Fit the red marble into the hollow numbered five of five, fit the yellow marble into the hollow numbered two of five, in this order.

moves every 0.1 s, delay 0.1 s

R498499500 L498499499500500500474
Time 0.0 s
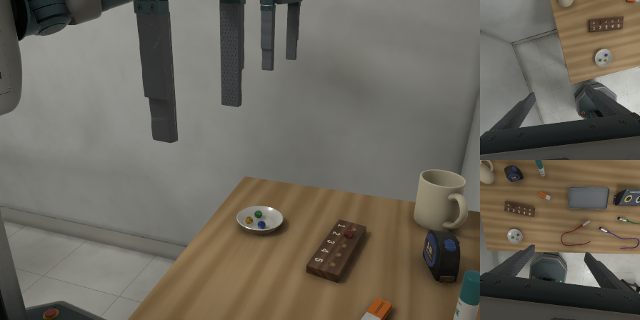C523 R491536364500600500455500411128e413481331 L524545491500600500455500411128e476489561

L501502493500500499500
L504508483500499499465
L509517469499498497500
L513525456499497496474
L516530448498497495500
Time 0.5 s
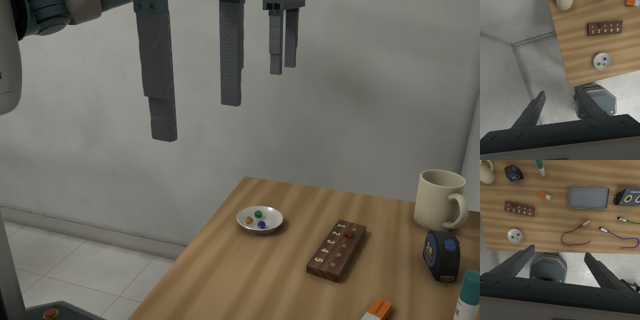C523 R491536364500600500455500411128e413481331 L526548485502600499457500410061e478489558

L518532443498497495474
L518533442498497495500e522507453
L519534441498496494500e521507450
L518534441497496494500
L519534440497496494500
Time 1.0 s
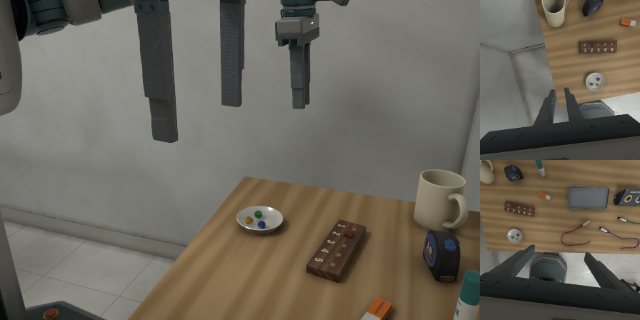C523 R491536364500600500455500411128e413481332 L534562461508600497461501408023e487491540

L519534441497497494500
L519534441498497494500
L519533441498497494500
L519533440498496494500
L518533443497496494500
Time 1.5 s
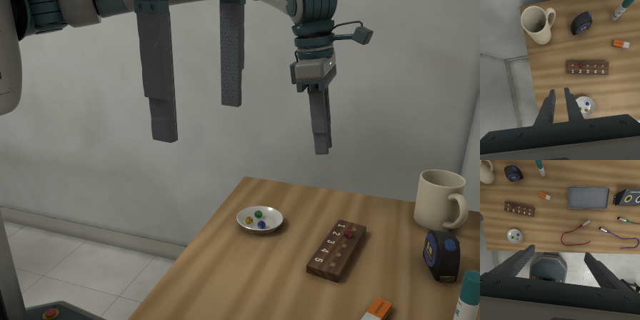C523 R491536364500600500455500411128e413481332 L542577437515599495466501406023e494498518

L516533447497497494500
L514532454498497494500
L512530462498498495500
L510527471498498496500
L507524479498498497500
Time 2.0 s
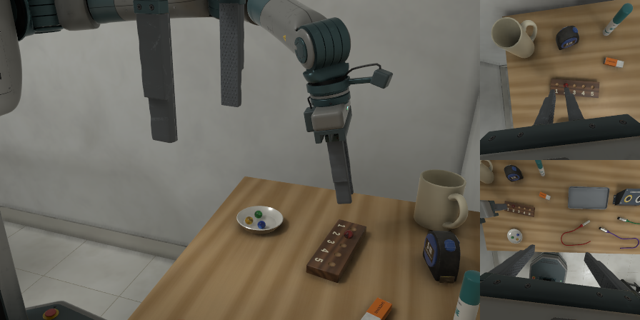C523 R491536364500600500455500411128e413481331 L549591416522597494470501405023e495507496

L505519486
L502514491499499498500
L501508495
hold
L499500499500500499500
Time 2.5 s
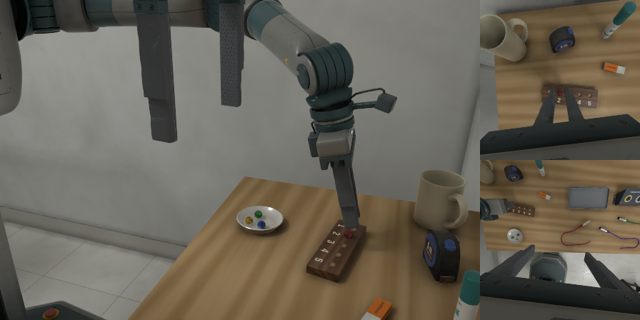C523 R491536364500600500455500411128e413481331 L551598411524597493472500404023e495512489

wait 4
R499499500
hold
L498498501
hold
L498498501
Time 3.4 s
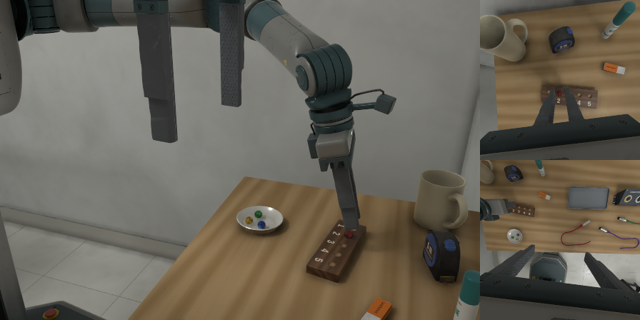C523 R491536364500600500455500411128e413481331 L551598411525597493472500404023e495513489

hold
hold
L500506502
L501513504
L502517504
L502514502
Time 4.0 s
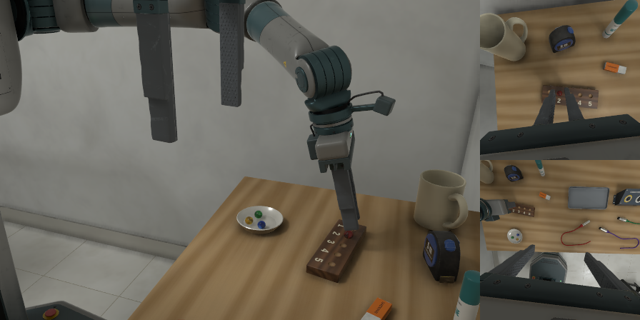C523 R491536364500600500455500411128e413481331 L551600412525597493472500404023e495513489

L501510500
L500508499
hold
hold
hold
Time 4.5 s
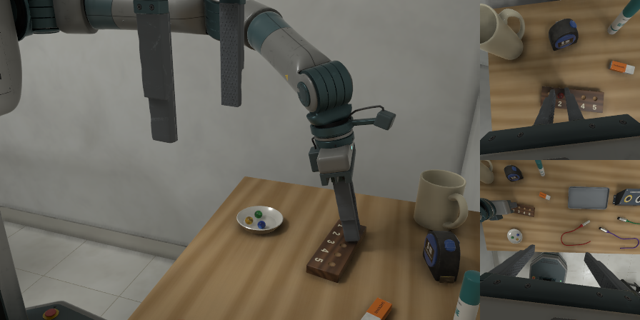C523 R491536364500600500455500411128e413481331 L552605412525597493472500404023e494517489

L498499501500500500495
hold
L499498501500500500495
hold
L499498500500500500495
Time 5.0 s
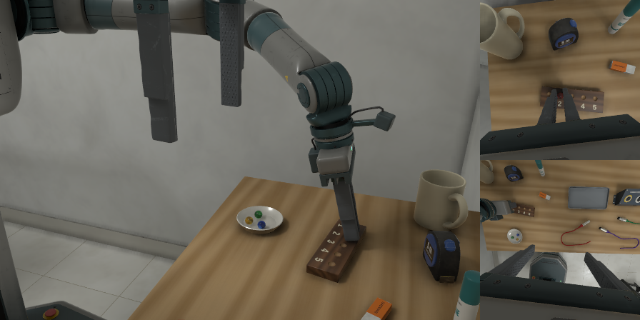C523 R491536364500600500455500411128e413481331 L552605412525597493471500404016e495517489

hold
L498499500500500500495
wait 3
L499492500
L498485499e500492495
L495474494
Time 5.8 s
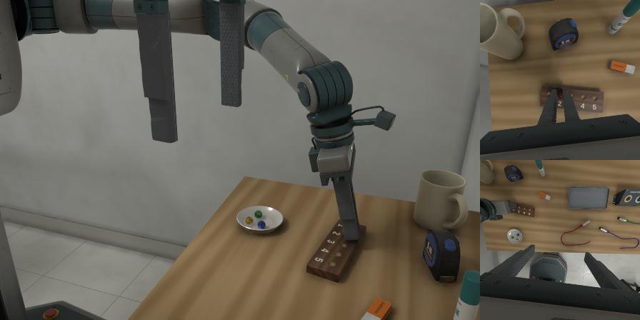C523 R491536364500600500455500411128e413481331 L552604412525597493472500404015e494517489

L489469487
L482473476
L476482468
L475493465
L477499467
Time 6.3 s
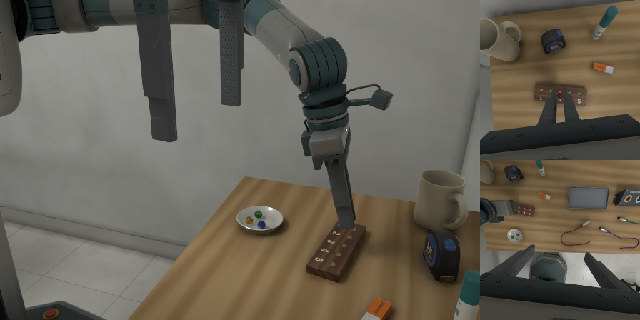C523 R491536364500600500455500411128e413482332 L546595404525597493472500404015e494510485

L481503473
L484504480
L489504486
L492503491
L495502495
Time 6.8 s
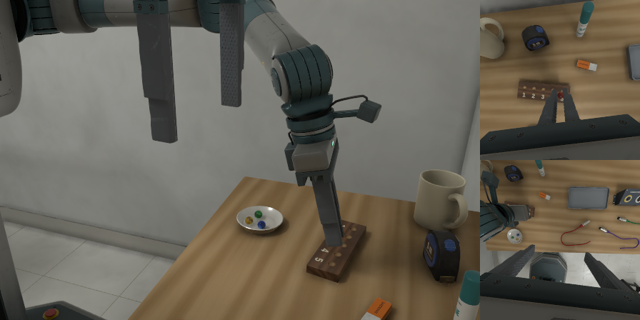C523 R491536364500600500455500411128e413482332 L539596394525597493472500404015e492511476

hold
hold
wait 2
L501508500
L502516500
L503520499
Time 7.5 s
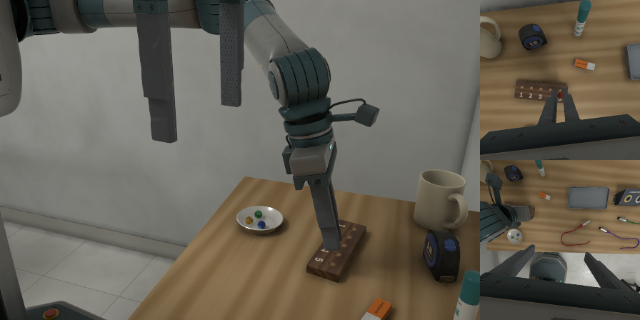C523 R491536364500600500455500411128e413482332 L539597393525597493472500404015e492512475

L503518499
L501512499
L500508500
hold
L499502501500500499510
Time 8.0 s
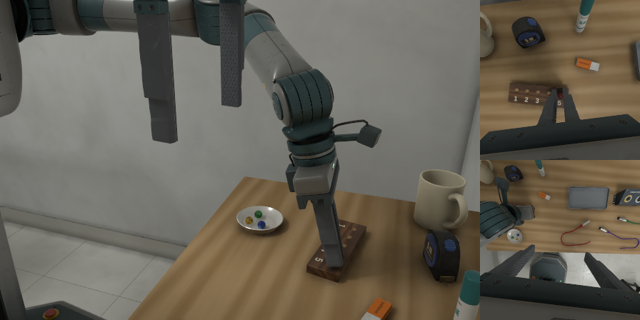C523 R491536364500600500455500411128e413482332 L540605392525597493472500404015e491516473

L499500501500500499508
hold
hold
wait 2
L499491501500499500500
L497484502500498499500
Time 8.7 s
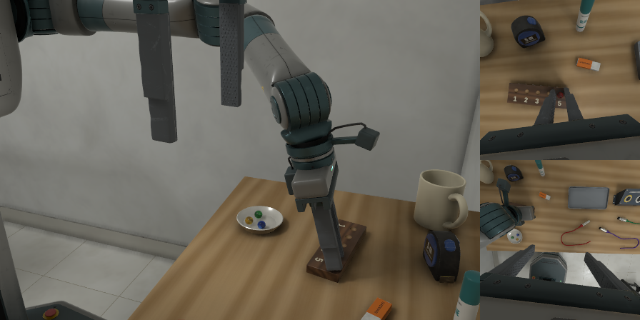C523 R491536364500600500455500411128e413482332 L540605392525596493472500404023e491517473

L489476510499495496500
L478475521499492492497
L466478533499488489500
L458486541499486487500
L453493545499485487500
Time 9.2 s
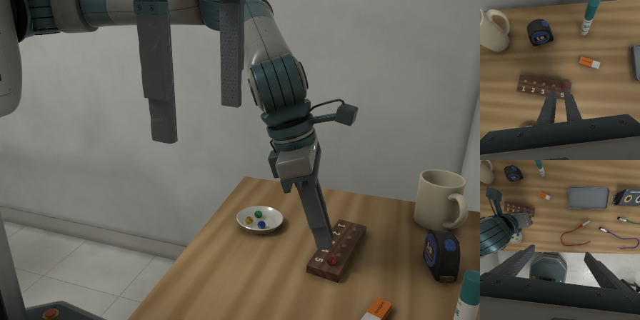C523 R491536364500600500455500411128e413482332 L535597398533594494479501402020e493508481

L452497546499484486500
L454500544499485487500
L457502540500486488500e501498505
L462505536500488489500e500503497
L467506531500489491503e500505494
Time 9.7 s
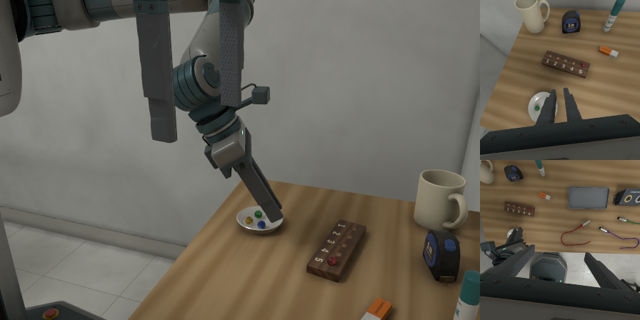C523 R491536364500600500455500411128e413482332 L516596416551586501501501400020e494503491

L473509525500491492500
L479508519500492494497
L484508514
L489505509500497497500
L494502506
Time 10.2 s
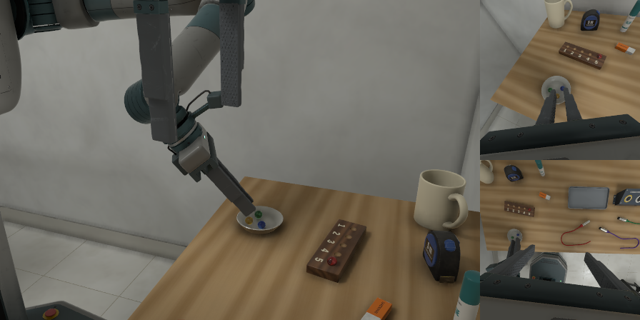C523 R491536364500600500455500411128e413481331 L505600426560580507514499401020e494506489

hold
hold
hold
hold
L503506502
L507513504
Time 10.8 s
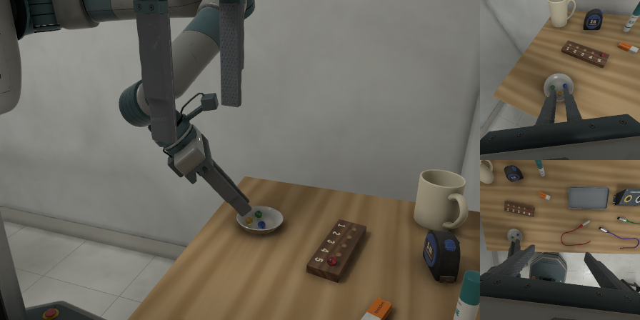C523 R491536364500600500455500411128e413481331 L504600427561579508515499401020e494506489

L509516505
L509515504
L507510502500500500500
L504507501
L501504501
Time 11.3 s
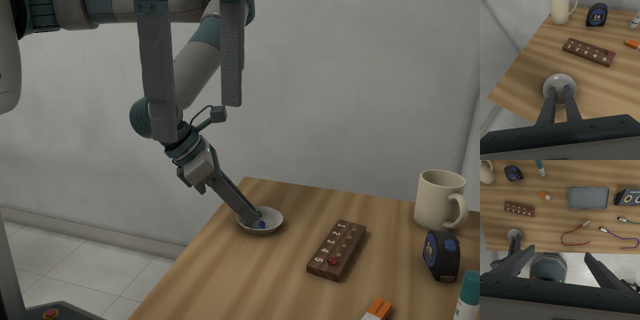C523 R491536364500600500455500411128e413481331 L508606428561579508515499401020e495510490

hold
hold
L499499500
L499499500500500500495
hold
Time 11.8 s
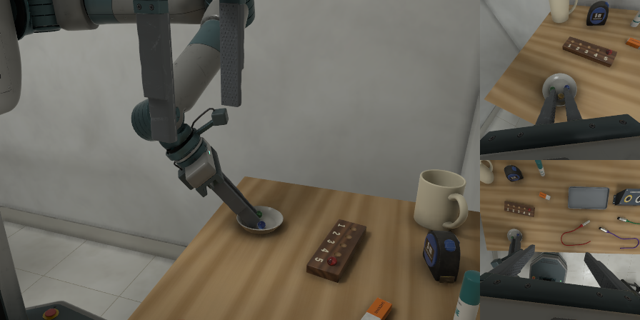C523 R491536364500600500455500411128e413481331 L508607429561579508515499401018e495511490

L499499500500500500495
hold
L499499500500500500495
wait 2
L499492500
L500483500500500501500
L505470498500501504500
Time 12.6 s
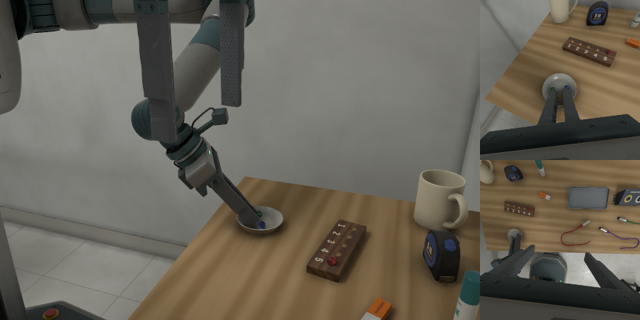C523 R491536364500600500455500411128e413481331 L508606428561579508515499401015e495511490

L513462495499501508500
L528463490499502511500
L542470484499502513500
L553482480499503514500
L558491477498503514500
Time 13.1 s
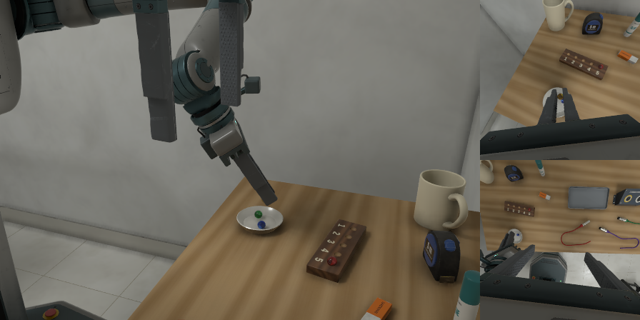C523 R491536364500600500455500411128e413481331 L518593425550586507513501401015e495501496

L556499478498503513500
L553503480498503512500
L546505482498503510500
L540506485498503509500
L531508487498502507500
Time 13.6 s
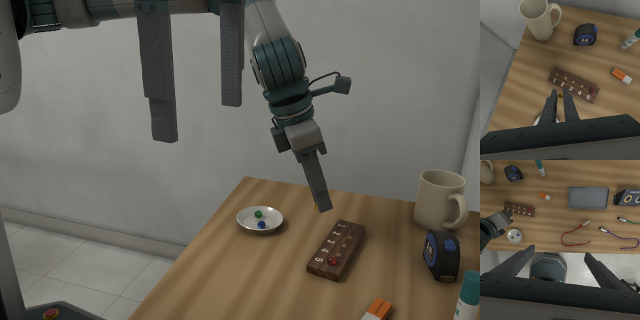C523 R491536364500600500455500411128e413481331 L540594416532595504508501400015e495504492

L524508490499502505500
L516508493499501503500
L511506496
hold
L502500500500500500500
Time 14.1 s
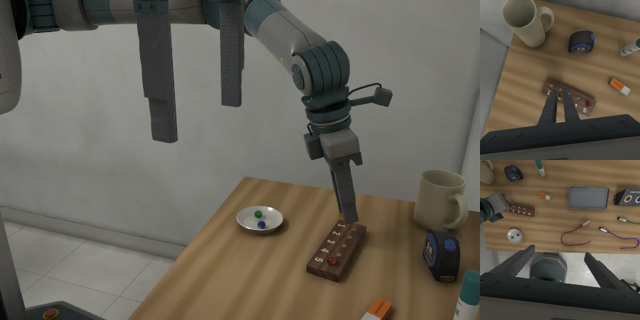C523 R491536364500600500455500411128e413481331 L550597412526597502507500400015e494510485

hold
hold
hold
L501508500
L503516500
L504520500
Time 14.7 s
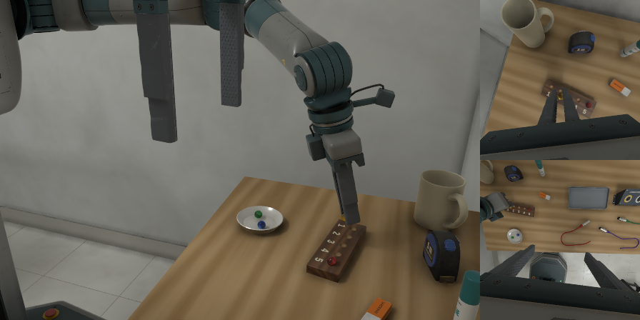C523 R491536364500600500455500411128e413481331 L550597412526597502507500400015e494511484

L503517501
L502512501
L500508501
hold
hold
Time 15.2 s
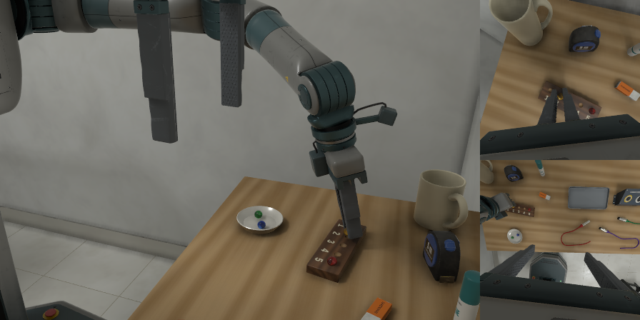C523 R491536364500600500455500411128e413481331 L552605412526597502507500400015e493516483

hold
hold
L499499501500500500510
L499499501500500500508
hold
hold
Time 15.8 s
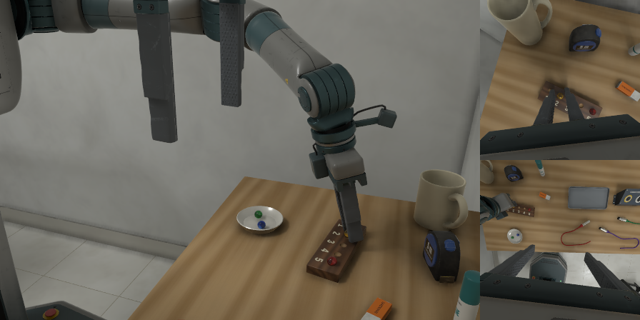C523 R491536364500600500455500411128e413481331 L552605412526597502507500400023e493516482

L499495500
L498489500
L497479500
L495468500
L492460500500500500540
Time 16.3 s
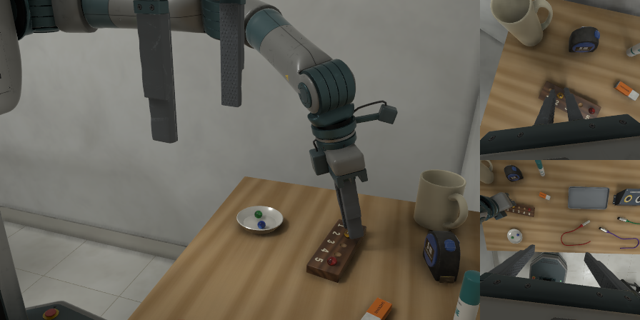C523 R491536364500600500455500411128e413481331 L552603412526597502507500400023e494514483

L489454500500500500540
L488456500500500500540e499473503
L490461500500500500540
L492472500500500500540
L495483500500500500526
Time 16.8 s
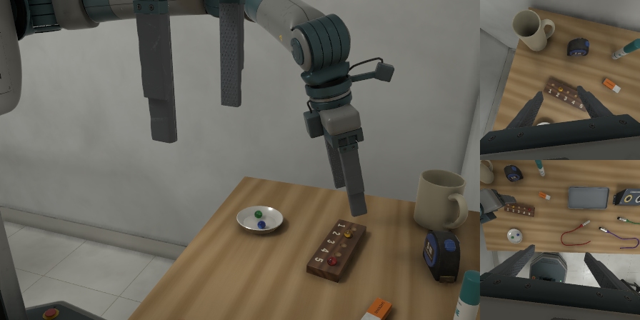C523 R491536364500600500455500411128e413481331 L548586412526596502507500400102e494503486

hold
hold
hold
hold
hold
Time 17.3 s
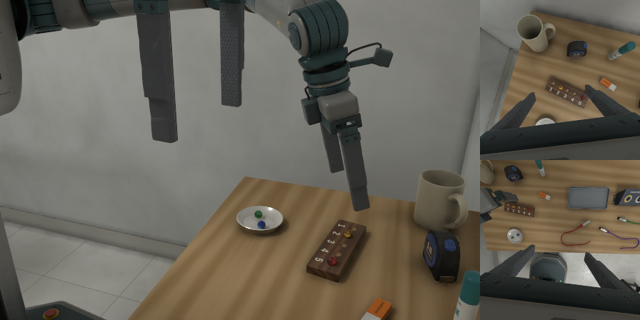C523 R491536364500600500455500411128e413481332 L547582412526596502507500400128e494501487

hold
hold
hold
hold
hold
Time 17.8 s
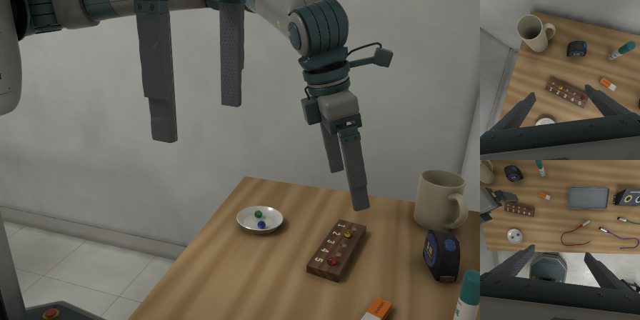C523 R491536364500600500455500411128e413481331 L547582412526596502507500400128e494501487

done
